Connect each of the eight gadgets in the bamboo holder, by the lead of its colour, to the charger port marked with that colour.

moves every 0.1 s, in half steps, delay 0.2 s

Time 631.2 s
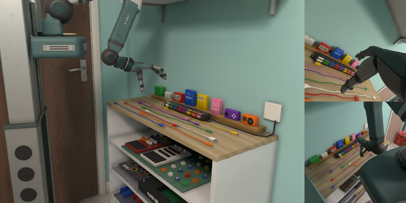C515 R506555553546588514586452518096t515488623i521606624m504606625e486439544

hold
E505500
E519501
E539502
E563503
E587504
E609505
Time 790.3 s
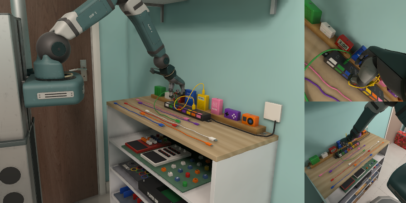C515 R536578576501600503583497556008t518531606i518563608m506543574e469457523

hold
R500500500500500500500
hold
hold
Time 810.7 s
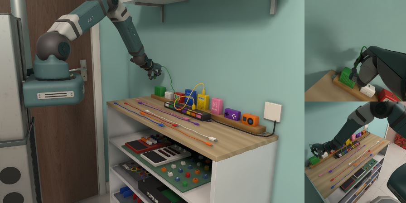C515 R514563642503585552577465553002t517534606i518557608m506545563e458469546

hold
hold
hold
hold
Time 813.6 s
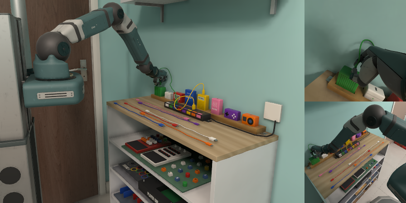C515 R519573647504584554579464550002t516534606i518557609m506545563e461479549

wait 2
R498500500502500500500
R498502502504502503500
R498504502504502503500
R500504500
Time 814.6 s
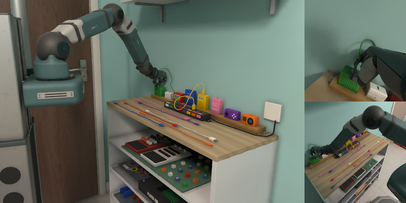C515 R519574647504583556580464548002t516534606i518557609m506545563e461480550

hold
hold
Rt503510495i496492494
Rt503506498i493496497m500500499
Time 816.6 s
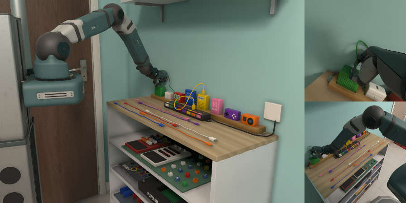C515 R519574646504583556580464548002t517534606i518557608m506545562e461479550

hold
Rt502514493i503486491m500500501
Rt503521487i505480485
Rt503522486i505479484
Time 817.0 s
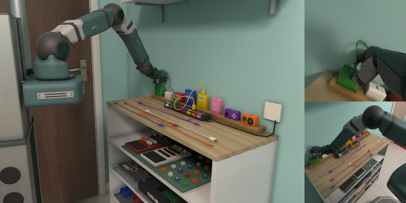C515 R519574646504583556580464548002t517534606i518557608m506545562e461479550

hold
hold
R500496500
R500494500
R500494500
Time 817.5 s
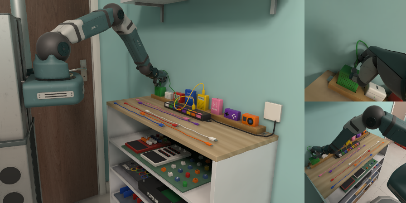C515 R519574646504583556580464548002t517534606i518557608m506545563e461479550

R500498500502500500500
R499500504507504505500
R497500506512506511500
R497500504508506510500
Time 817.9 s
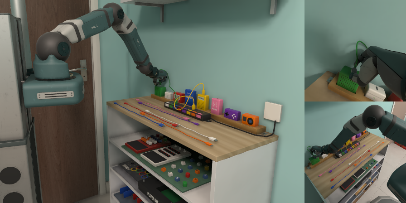C515 R519573647503582558581464546002t517534606i518557608m506545563e461479550

hold
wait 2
R500498500
hold
hold
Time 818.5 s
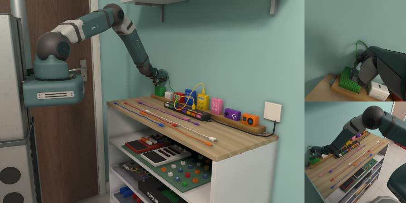C515 R519573647501579561584466543002t517534606i518557608m506545563e461480550

hold
R500502500
hold
R500504500
R500504500
R500504500
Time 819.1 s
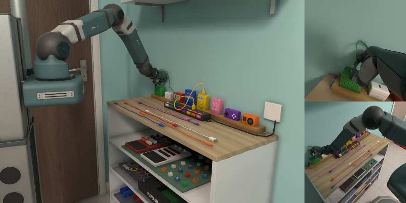C515 R519573647501580561584466543002t517534606i518557608m506545563e461480550

R500504500
hold
hold
hold
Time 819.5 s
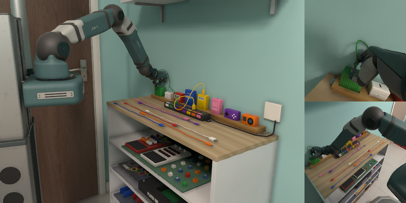C515 R519574647501579561584466543002t517534606i518557608m506545563e461480550

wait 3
R500502498
R502502498
R503502496
hold
hold
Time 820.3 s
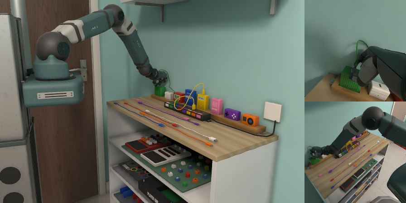C515 R519574647501579561584466543002t517534606i518557608m506545563e462480550

hold
hold
hold
R498500500496498499500
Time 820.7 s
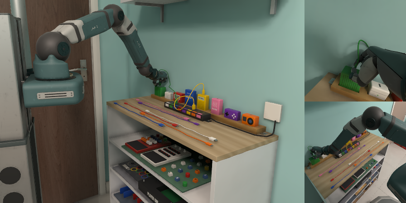C515 R519574647501579561584466543002t517534606i519557608m506545563e462480550

R496500499490496498500
R496500499488496500500
R496500499489496502500
R496500499491500506500
R496500497492502509500
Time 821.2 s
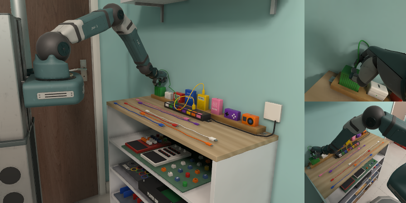C515 R518574647500583555582468547002t517534606i519557608m506545563e461479550

R498500498492502511500
R498502500490502510500
R498502500490502510500
R498502498492502511500
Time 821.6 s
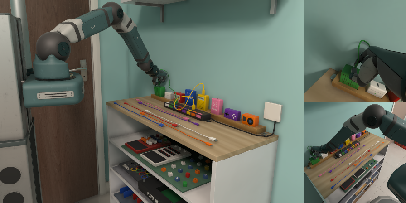C515 R518574646495586550585477548002t517534606i519557608m506545563e461478549

hold
hold
R500502500
hold
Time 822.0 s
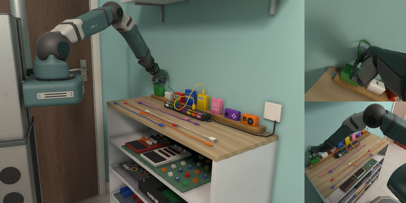C515 R517574646491588546586484548002t517534606i519557608m506545563e460478549

hold
hold
Rt503526482i506476480
Rt503526481i506475479
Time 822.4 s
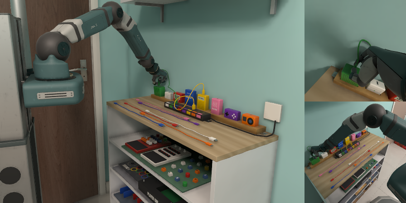C515 R517574646491588546586484548002t517534606i519557608m506545563e460478549

R498504500t503527481
hold
R498506500
R498508500
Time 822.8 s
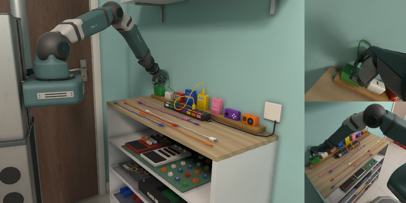C515 R517574646491588546586484548002t516535606i519557608m506545563e460477549

hold
hold
hold
R500510500
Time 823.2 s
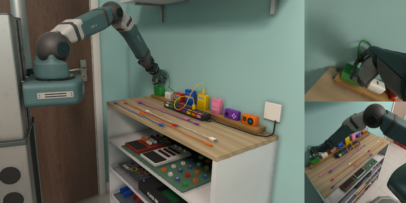C515 R517574646491588546586483548002t516535606i519558608m506545563e460478549

R498512500
R498514500
R496516499
R496520499
R496522499
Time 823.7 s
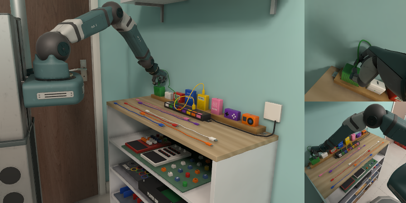C515 R517574646491588546586483548001t516535606i519558608m506545563e460478549

R496524501
hold
R496518499
R496518497
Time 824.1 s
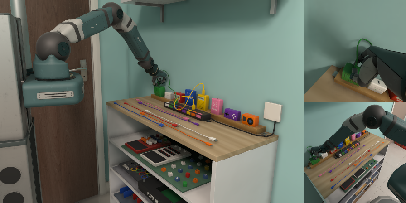C515 R517575647491588546586483548001t516535606i519558609m506545563e461479550

R498516498
hold
Rt506524484i505476483
hold
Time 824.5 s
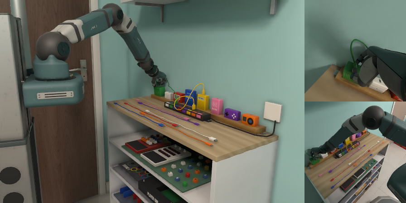C515 R516577647491588546586483548000t514537604i519556607m506545563e461480550

hold
hold
hold
R500506498
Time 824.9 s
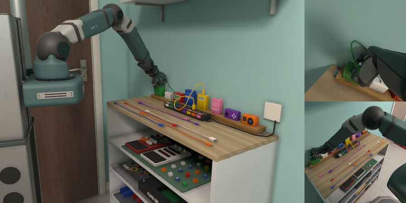C515 R516577647491588546586483548000t514537605i519556607m506545563e461480550

R501504496
R503502496
R503502496
R503500496
R502500498
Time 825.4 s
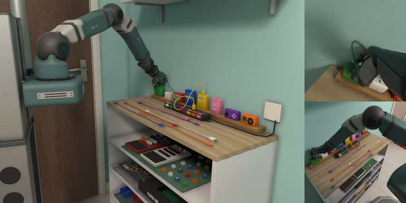C515 R516577647491588546586484548000t514537605i519556607m506545563e461479550

R504500499
R504498499
R502494498
R500490498
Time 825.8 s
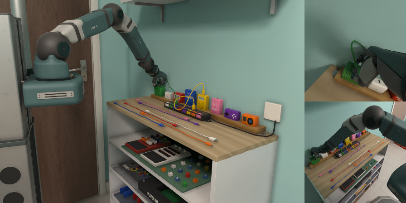C515 R517576646491588546586484548000t514537605i519556608m506545563e461479550

R495484495
R489478492t508525483i506476481
R486474489
R484476487500500502500
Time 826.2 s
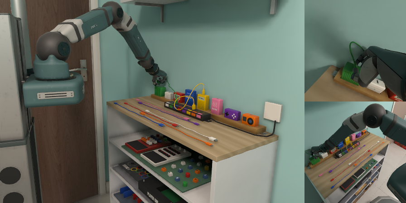C515 R516573645491588546586484548000t513537605i519556608m506545563e460476549

R484476487
R484478489
R489486492
hold
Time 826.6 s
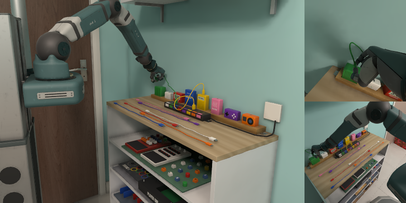C515 R513568643490588546586484548000t514537605i519556608m506545563e458470546

hold
hold
hold
R470490468495494495500
R440484433491488492500
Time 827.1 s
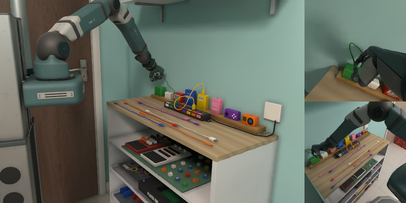C515 R512567642490588546586484548000t514537605i519556608m506545563e457469546

R425478416490486490500
R429480415489486492500
R444484410487488491500
R464488401488490489500
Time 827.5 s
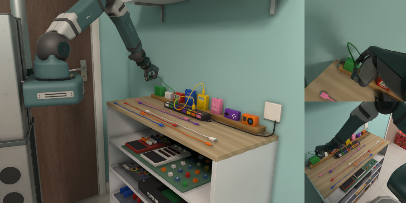C515 R501564628492591540581482556000t514537605i519556608m506545563e451455538

R494490397488496489500
R522494398487502491500
R542498402487506493500
R550500402487508493500
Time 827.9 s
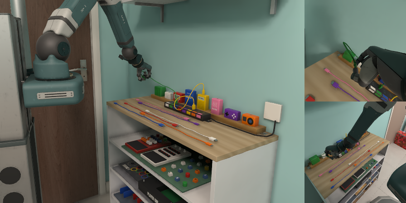C515 R496562607498595532577481561000t514537605i519556608m506545563e448446528

R554500401487510493500
R556500401487510493500
R556498403487510493500
R556500403487510493500
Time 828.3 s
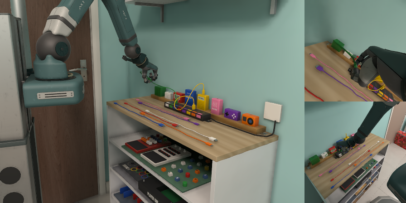C515 R506562586505597524580482557000t514537605i519556608m506545563e450442519

R556500401487512495500
R556500401487512495500
R554500401487512495500
R555500399487512495500
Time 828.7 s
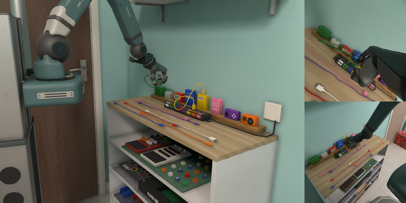C515 R518562566510598514584484552000t514537605i519556608m506545563e453440511

R556498399486512497500
R558500401486512497500
R559504406486512497500
R561510408486510497500
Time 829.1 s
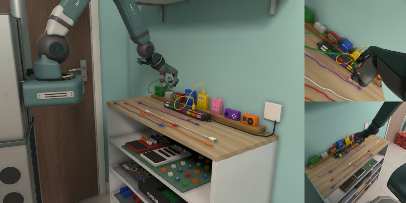C515 R529562545513599504587487547000t514537605i519556608m506545563e457440504

R565518417486508499500
R570528426488506500500
R571536439488504500500
R572540447488502500500
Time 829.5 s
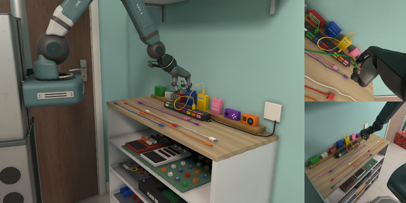C515 R543565527514599494590490542000t514537605i519556608m506545563e465444499

R572542455490500500500
R569546459490498500500
R567548460490498500500
R562548465490498500500
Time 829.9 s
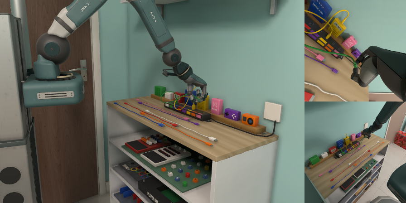C515 R558574516513598486591494542000t514537605i519556608m506545563e477453497

R546550474492496498500
R527554487492494498500
R515552495494494501500
R507548497494494501500
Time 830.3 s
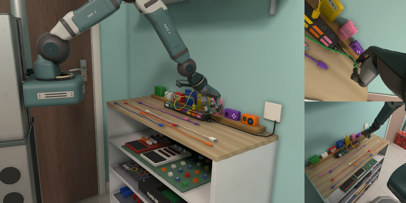C515 R569585510513597479590497544000t514537605i519556608m506545563e486465496

R502538498496494499500
R500526500
R500518500498498500500
R500514500498498500500
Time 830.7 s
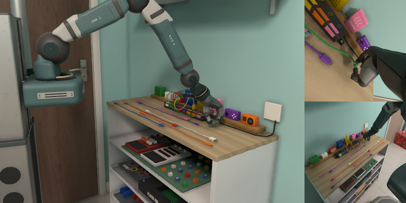C515 R571594509514596476588500548000t514537605i519556608m506545563e490471496

R500510500
hold
hold
hold
